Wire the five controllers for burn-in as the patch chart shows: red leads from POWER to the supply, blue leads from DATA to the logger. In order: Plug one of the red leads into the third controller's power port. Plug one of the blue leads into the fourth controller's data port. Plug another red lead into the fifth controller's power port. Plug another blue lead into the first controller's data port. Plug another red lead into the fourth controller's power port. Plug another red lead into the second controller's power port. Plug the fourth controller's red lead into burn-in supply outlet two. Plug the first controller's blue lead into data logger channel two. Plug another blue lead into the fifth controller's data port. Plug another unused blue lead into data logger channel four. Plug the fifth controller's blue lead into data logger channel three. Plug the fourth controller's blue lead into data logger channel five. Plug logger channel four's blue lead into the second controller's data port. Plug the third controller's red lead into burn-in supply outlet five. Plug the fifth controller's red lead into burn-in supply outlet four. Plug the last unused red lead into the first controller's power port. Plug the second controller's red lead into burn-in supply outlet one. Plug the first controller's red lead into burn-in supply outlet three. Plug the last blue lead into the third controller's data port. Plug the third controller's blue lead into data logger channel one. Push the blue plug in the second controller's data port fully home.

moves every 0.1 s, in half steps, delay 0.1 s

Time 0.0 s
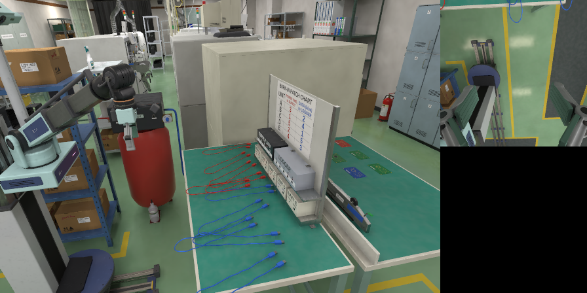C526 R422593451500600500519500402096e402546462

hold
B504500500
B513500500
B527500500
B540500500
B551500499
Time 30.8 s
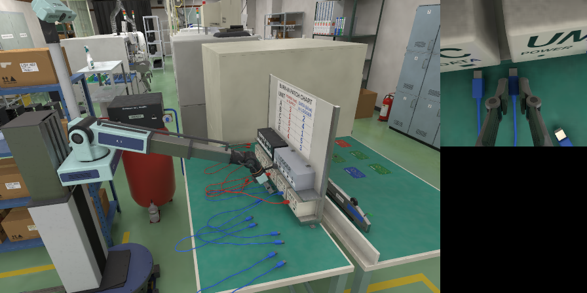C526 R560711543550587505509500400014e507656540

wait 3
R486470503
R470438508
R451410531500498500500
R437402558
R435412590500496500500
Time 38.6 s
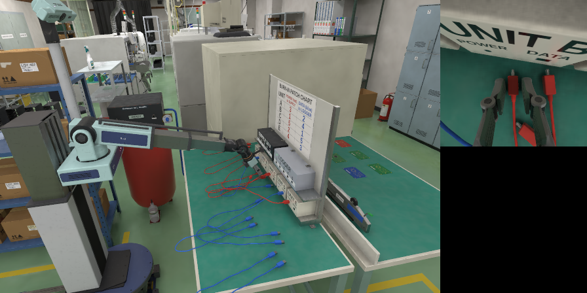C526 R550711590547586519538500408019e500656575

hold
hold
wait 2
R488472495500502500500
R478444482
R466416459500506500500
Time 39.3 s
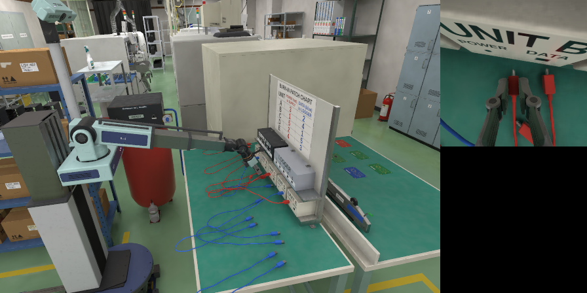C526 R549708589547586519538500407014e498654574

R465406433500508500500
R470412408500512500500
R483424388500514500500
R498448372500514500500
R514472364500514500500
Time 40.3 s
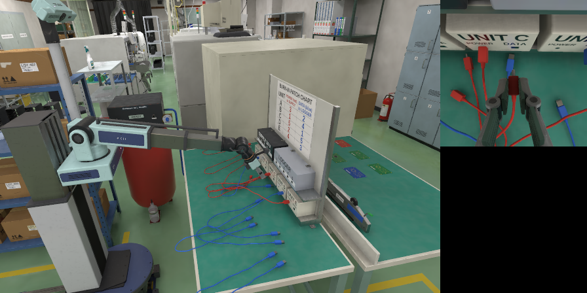C526 R551694546549587511522500403014e499641540

R541538406500510500500
R527528438
R515514466
hold
hold
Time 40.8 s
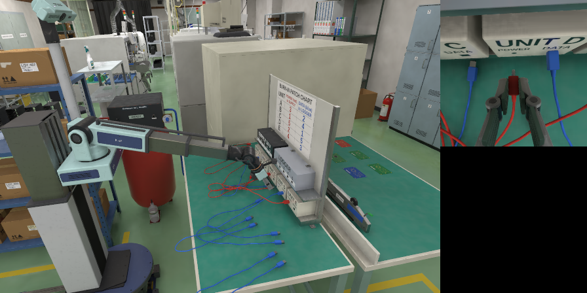C526 R557699534549587509518500402014e504646530

hold
hold
R514498502501496502500
R527498505502494504500
R537498507
R538498506
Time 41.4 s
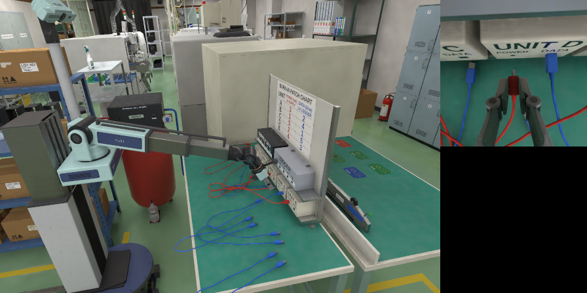C526 R558699534549587510519500402014e506645530

R537498507
R532498507
R528500507
R527500505
R524500504
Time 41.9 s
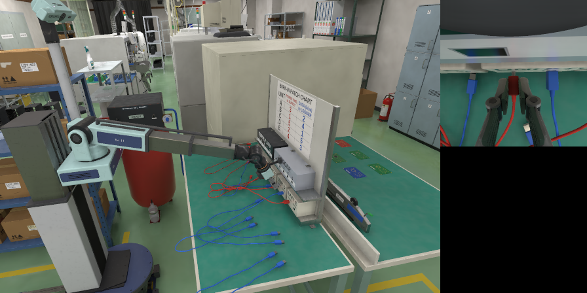C526 R564699535546588511521501402014e513645530

hold
R507500501
R496500500
R495500498
hold
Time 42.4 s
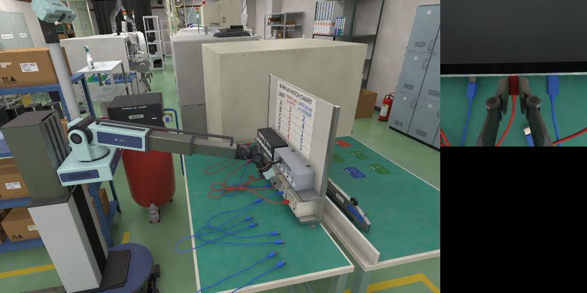C526 R565699535547588511521501402014e514645531

R496500500
R496500500
hold
hold
R496500500500500500510
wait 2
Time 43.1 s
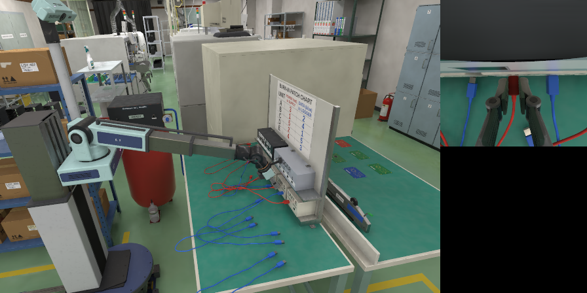C526 R565699535548587511521501402014e513645530

hold
R492486502
R478462504500498500500
R463450529500494500500
R456458568500488500500
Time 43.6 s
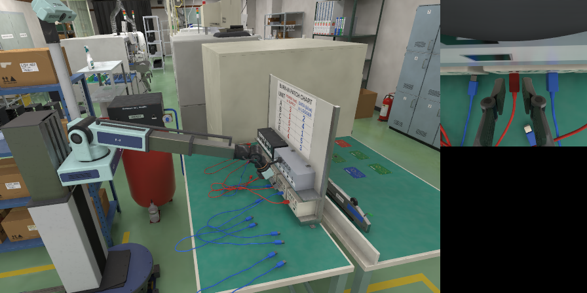C526 R564697535548587511521501402024e512644531

R456476606500484500500
R461490630500482500500
R462498641500480500500
R464502645500480500500
R464504645500478500500
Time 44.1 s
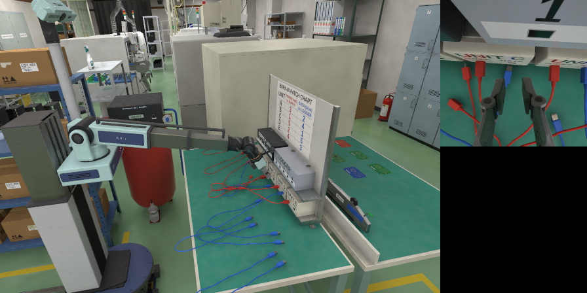C526 R555692556546587516531501405024e503639549

R465504646500478500500
R463504647500478500500
R463504647500478500500
R462504645502480499500
R464504645502480499500
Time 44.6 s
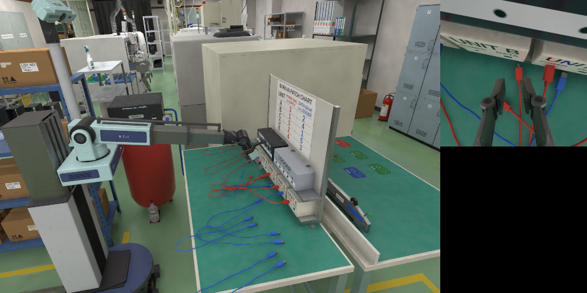C526 R548693584544587522544500410024e498640570

R462504645502480499500
R462504645500478500500
R462504645500478500500
R462504645500478500500
R464504645500478500500
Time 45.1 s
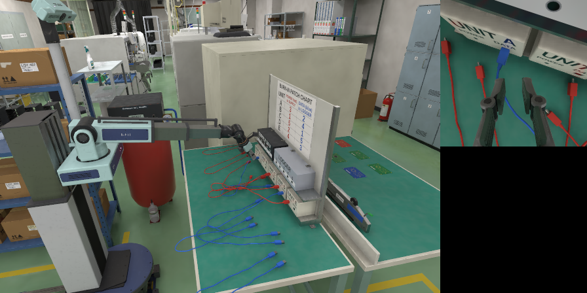C526 R541693609541587527555500417024e494640587

R464502645500480500500
R466502635502480499500
R469502620502482499500
R477502589502486499500
R485502556
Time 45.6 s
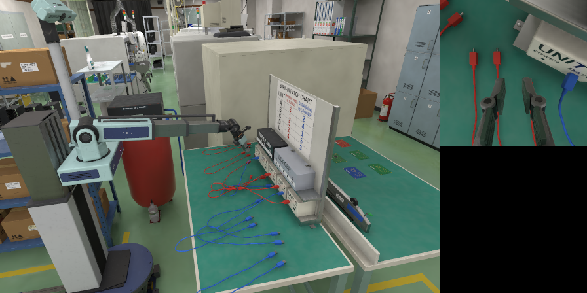C526 R534694638537587533566500425024e489641611

hold
hold
R499500503
hold
hold
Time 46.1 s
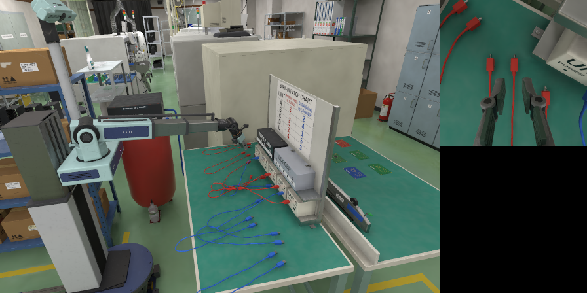C526 R532694643536587534568500427024e489641613

R511522508500504500500
R521544516500506500500
R530568525500508500500
R535578530500510500500
R532574529
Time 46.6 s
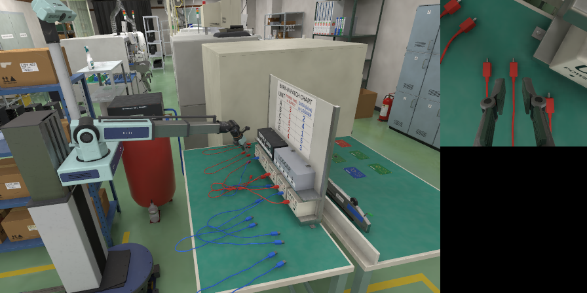C526 R535701645537587533566500425024e491646615

R527562524
R520544515
R513526509
R506514504
hold
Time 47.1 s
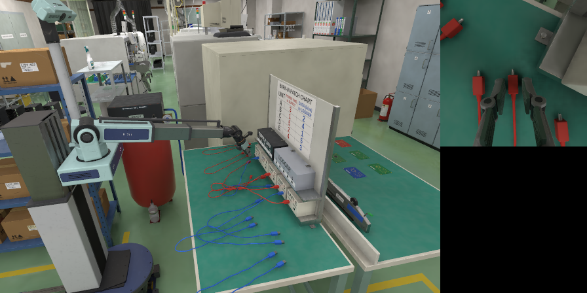C526 R540711649538587532564500423024e496656620

hold
R500500500500502500476
R500500500
hold
hold
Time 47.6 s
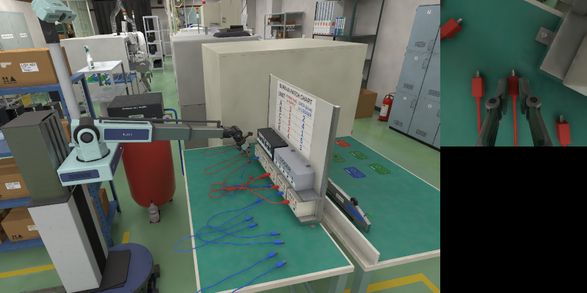C526 R540711649539587532564500423014e496656621

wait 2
R489470487
R481442471500504500500
R474418437500514500500
R476414405500524500500
R481420380500534500500
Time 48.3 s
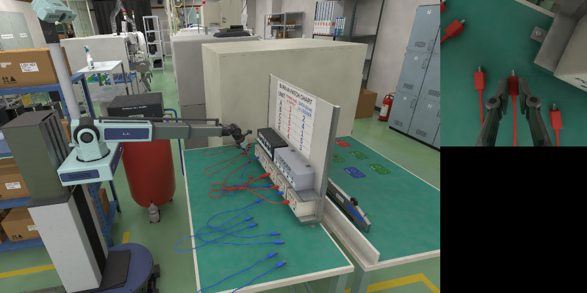C526 R538705646539587531562500422014e493651618

R489432363500538500500
R500448353499542498500
R510468348499544498500
R527494349500544500500
R539516356500540500500
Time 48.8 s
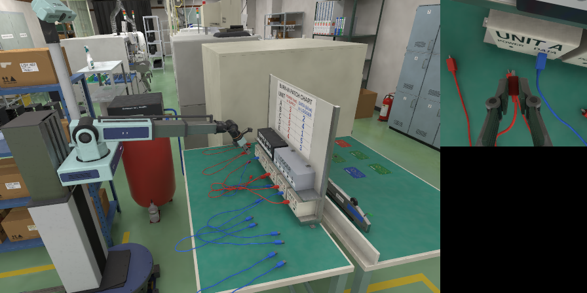C526 R536692620546586521541500409014e487640600

R547538381500534500500
R548550412500526500500
R534542448
hold
R508510489
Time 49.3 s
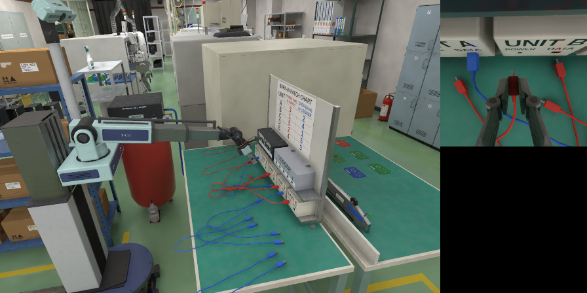C526 R545699598549586511520501402014e493645585

hold
hold
hold
R514498502
R527498505
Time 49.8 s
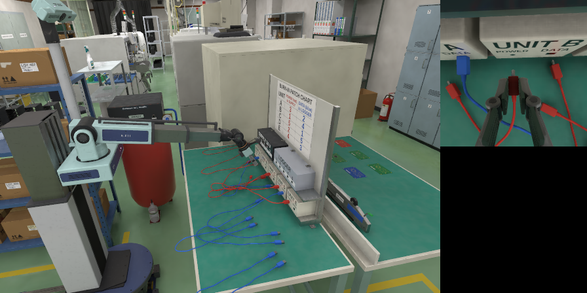C526 R546699597549586510520500402014e494646585

R537498507
R537500508
R535500507
R532500507
R531500505499500498500
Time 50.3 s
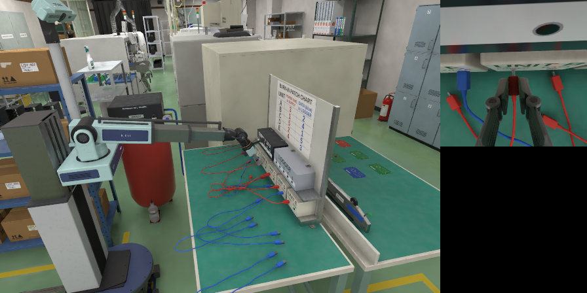C526 R551699599549587510520500402014e499646586

R529502506
R527502505
R522502505
R507502501
R500502500
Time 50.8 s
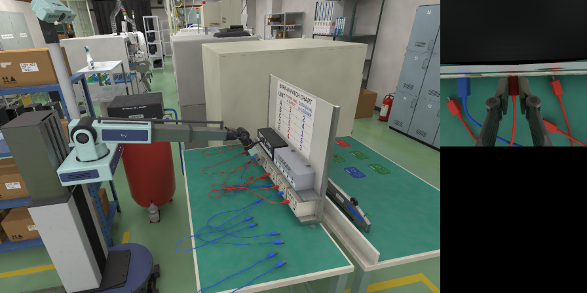C526 R553699599548587510519500402014e502645587

R497502499
hold
hold
R500502500500498500510
hold
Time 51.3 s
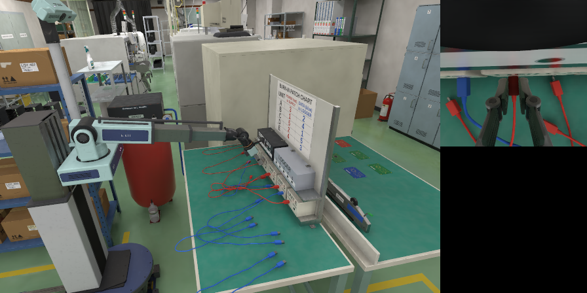C526 R553699599550586510520500402014e501646587

hold
R500500500
R490486494
R474460484
R463452456500502500506
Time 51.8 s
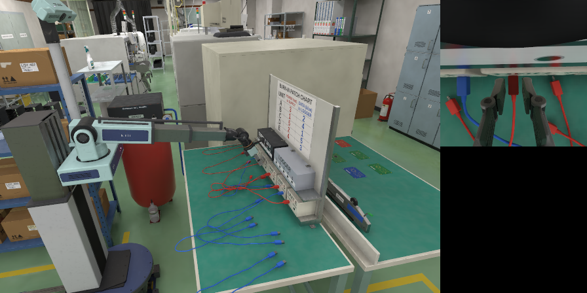C526 R552698598549586510520500402024e500644586

R460462417
R464484391498504501500
R472500387
R479504408
R488506444
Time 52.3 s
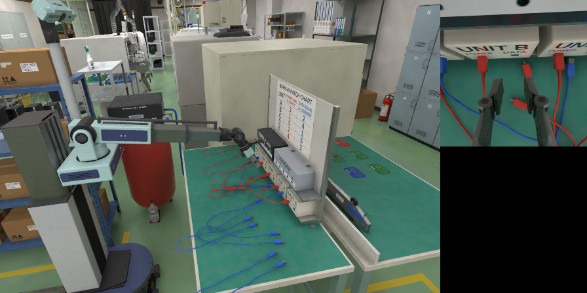C526 R546693582549586509519500402030e494640574

R495504471
hold
hold
hold
hold
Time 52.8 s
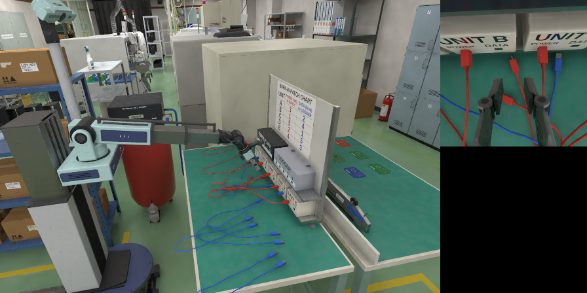C526 R545694577549587509519499402030e493641568

R512522501
R526546503502498499500
R538570504
R545578505502496499500
R542574504
R536564505
